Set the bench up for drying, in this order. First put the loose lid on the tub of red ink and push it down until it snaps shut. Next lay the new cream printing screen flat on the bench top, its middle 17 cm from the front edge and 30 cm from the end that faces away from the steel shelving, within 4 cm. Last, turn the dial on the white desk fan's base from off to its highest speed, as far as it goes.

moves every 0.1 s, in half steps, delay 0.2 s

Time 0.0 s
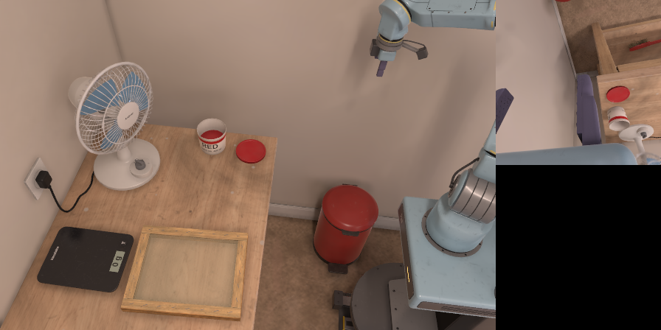C551 R597696487500600500488500401072e663629442

hold
B505500500
B516500500
B528499500
B531499500
B521500500
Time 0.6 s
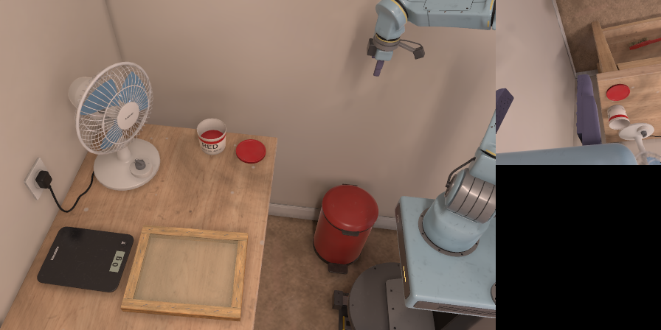C551 R593696488500600500488500401072e660629443

hold
hold
hold
hold
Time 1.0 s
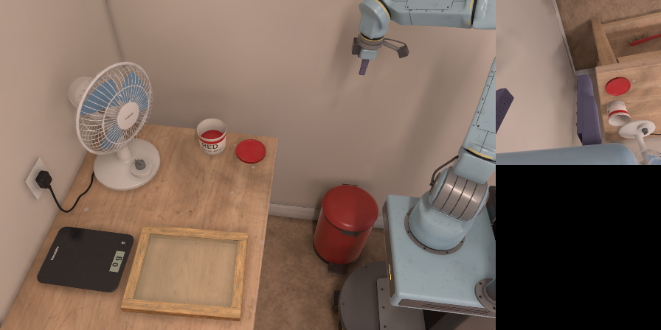C551 R584696489500600500488500401072e651629444

hold
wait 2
R500498500
R499496501501498501500
R496492501506496503500
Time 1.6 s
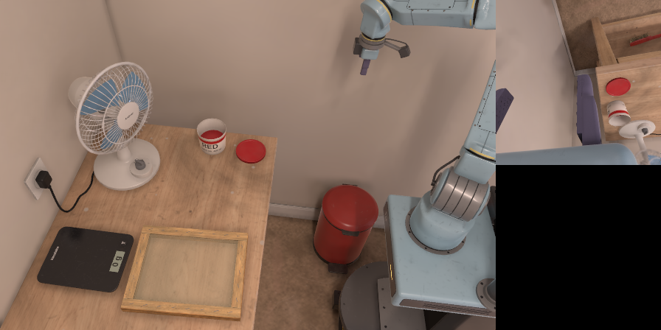C551 R585696489500600500488500401072e651629444

R494490500508496503500
R494486500510496505500
R491484503511494506500
R490480501513492505500e498490474
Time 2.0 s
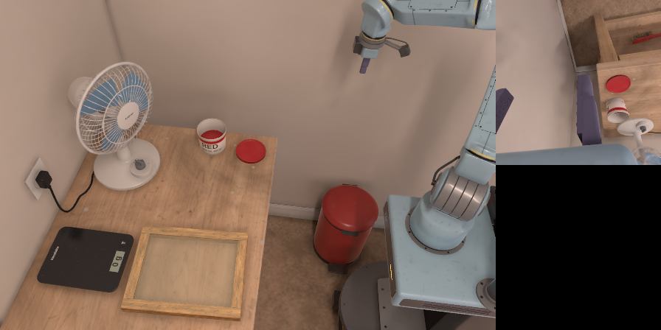C551 R584694489498600504491504401072e651628442

R486478499514490506500e495486469
R483476499517488506500e497486467
R483474499520488506500e497486465
R479472498520486506500e494488462
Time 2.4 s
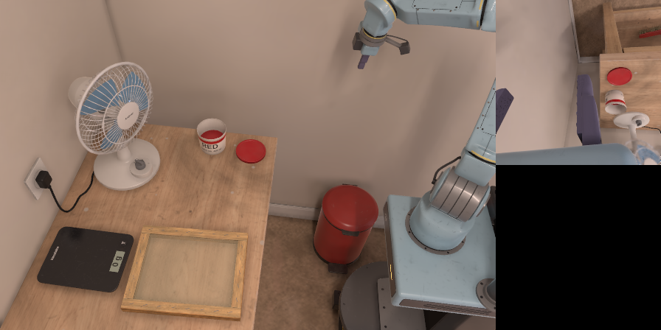C551 R582689489493599514497514401072e651626437

R475472496521484508500e492486461
R470472497522484506500e489486459
R469472496524484505500e485486457
R463474493525482504500e480488455
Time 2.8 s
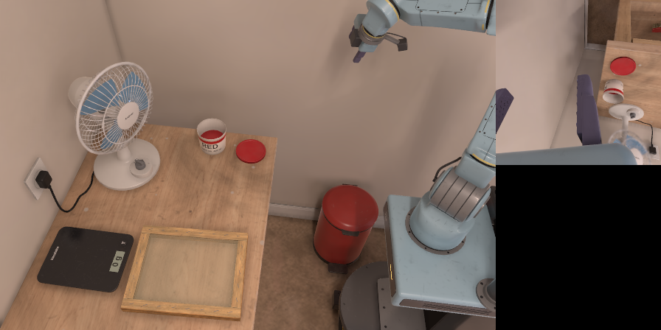C551 R577684489486596526505527404072e650623429

R459476491527480502500e476488457
R455480490525478501500e470490456
R452484490525478501500e466492458
R448490491525476501500e462492459
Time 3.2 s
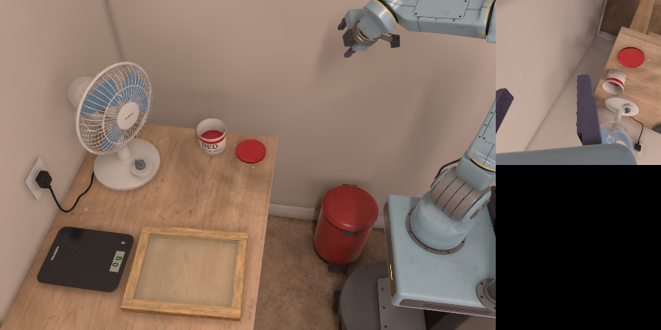C551 R568678487478588543519547414072e646620419

R445496491524476499500e457494466
R441504489524476497500e453496470
R438512489523474495500e450500473
R438520489520474495500e446502477
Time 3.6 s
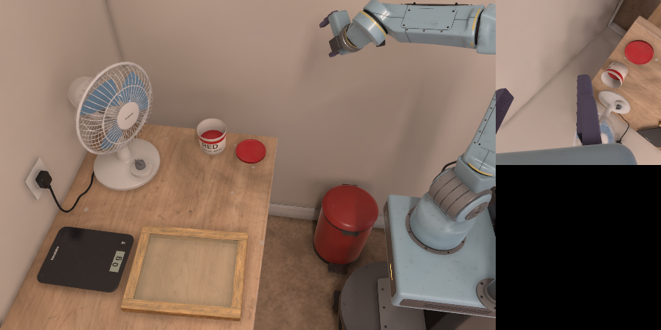C551 R557676485469579554533562429072e637618411

R438528492519474494500e444504484
R437536491519474494500
R438546492516474494500
R438554492513472493500e439512502
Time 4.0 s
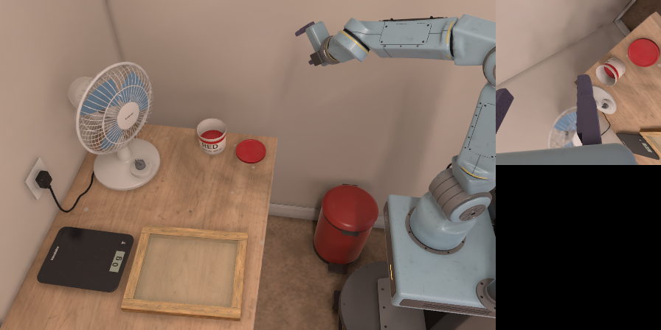C551 R543681483462571559549569447072e625619405

R444560495512472495500e443514512
R449568498507474496500
R451572494506474497500
R455576495504476496500
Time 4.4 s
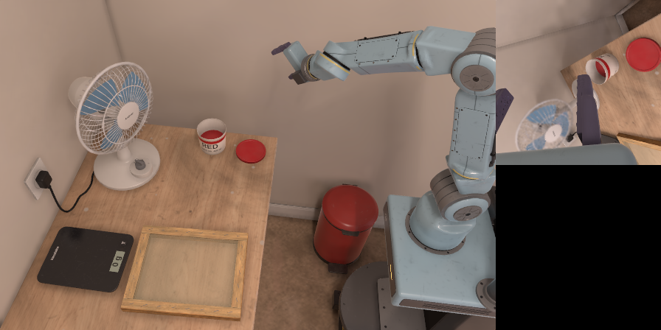C551 R532692482454568557560571463072e612621406

R461578496503476497500
R468578495500476500500
R472576493499478501500
R475576493497480503500
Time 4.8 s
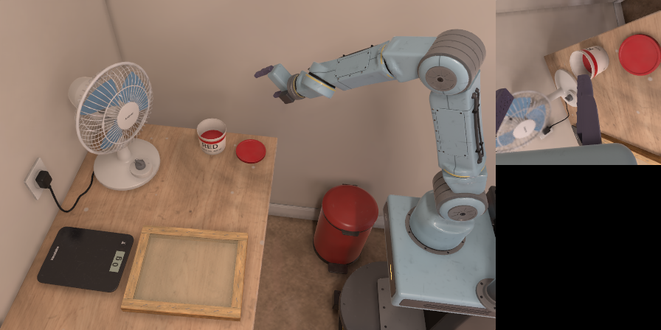C551 R521711480445568549568570480072e599626411

R479574492496482504500e466526551
R485570492495482507500e474526557
R488562492495484507500e480528554
R488560490494486508500e482528555
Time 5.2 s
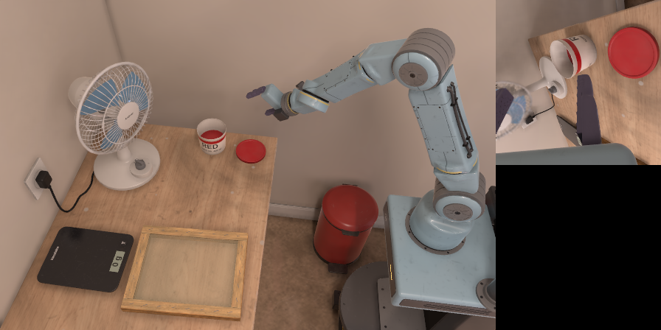C551 R516727479437567538569572488072e590631421

R490552490493488510500e485528555
R495548491493488510500e488526552
R495542491494490511500e492526551
R495536491494492511500e497526547
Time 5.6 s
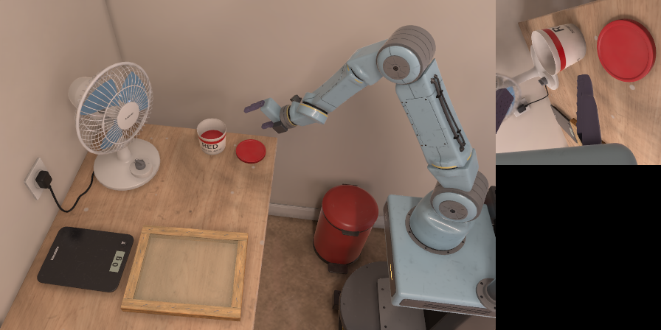C551 R513739477429564529565576492072e586638433

R497530491494494511500e500524544
R499524493497494511500e501522543
R499520496497496511500e504520540
R499518496495496510500e504520537
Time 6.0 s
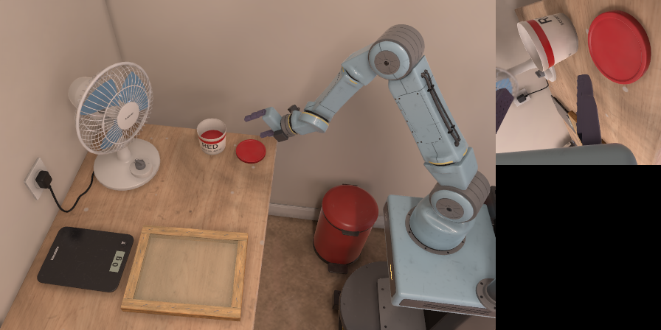C551 R513746475422559522559580492072e584643443

R499514496495496510500e505518531
R500510497497498508500e505516526
R500506497498498507500e506512521
R500504497498500507500
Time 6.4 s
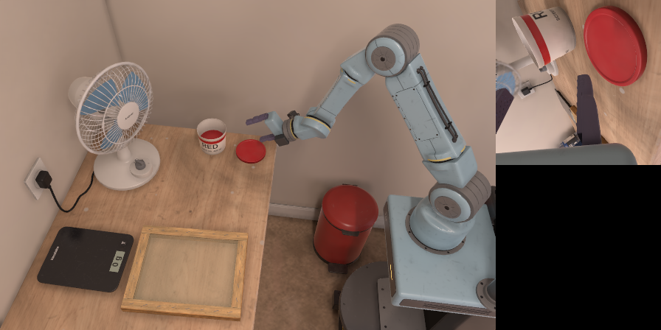C551 R512750474418554518553584491072e585648451

R499504499498500504500
R500504500
R500502500499500501500
hold
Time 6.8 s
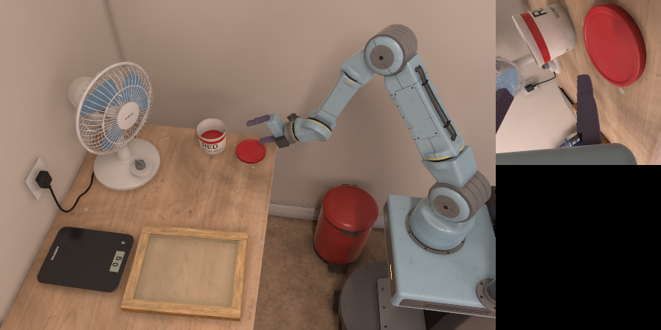C551 R512751473416551517550586491072e586650454

R500500500
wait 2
R480530499500500500460e481528518
R462558500500500500460
R467560500500500500460
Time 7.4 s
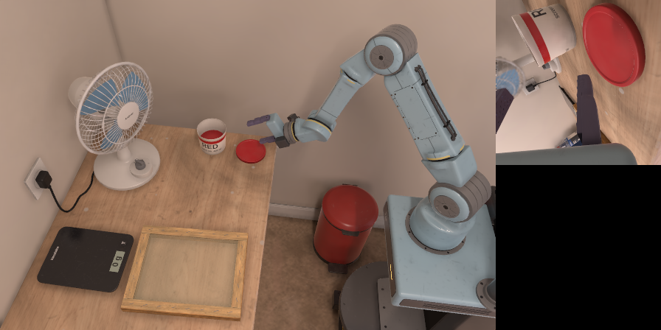C551 R512751473415550517549586490072e586650455

R489542500501500501460
R519520496
R541508494
R557510494
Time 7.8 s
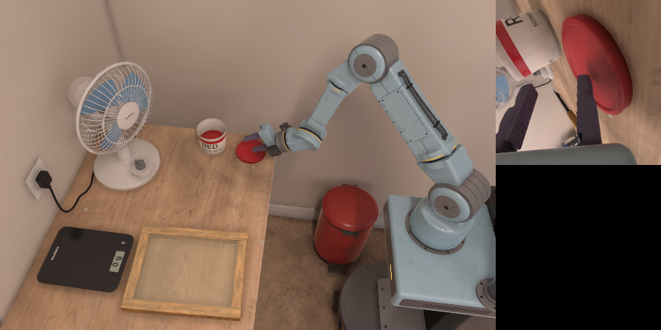C551 R507761473415550517549586490044e578660459

R557508494
R537500496
R520494498499500499500
R527494497502500511500
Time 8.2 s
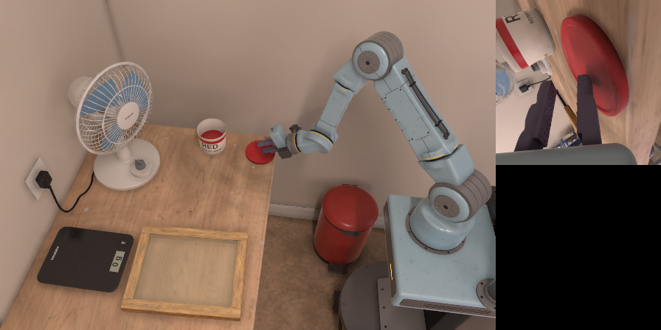C551 R516762472414548517547588491023e582659461

R548500490505500526500
R560506488506500533500
R558508489507500534500e538570582
R544514492507498534500
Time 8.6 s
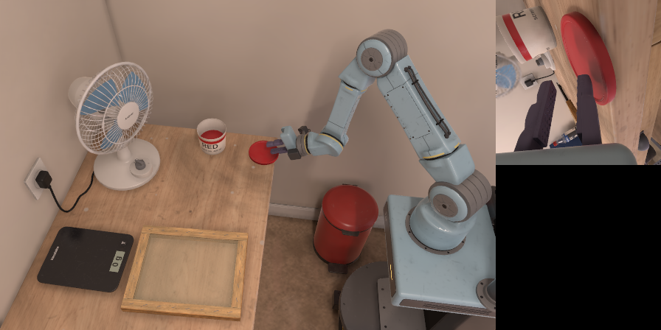C551 R523761471410541518540591492023e585660466

R530522494506498536500
R514528495506500536500
R506530497506500533500
R501520499505500520500
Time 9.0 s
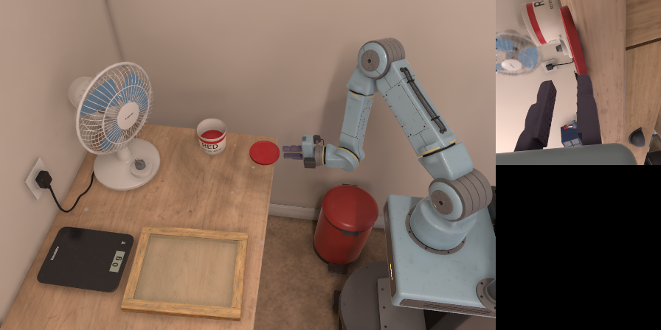C551 R533764469403516519515599497023e592678483

hold
R500500500
hold
hold
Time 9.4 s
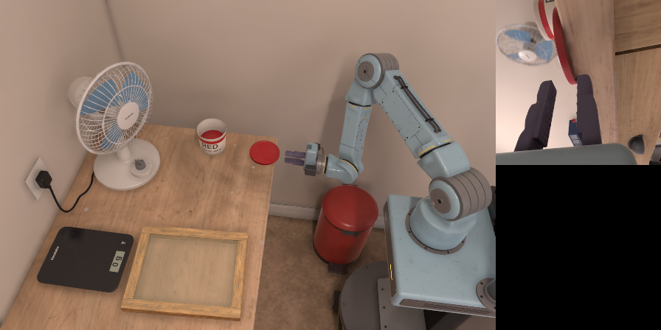C551 R533768469402500519500600500023e595693490

hold
R490496501
R481492504
R477492505
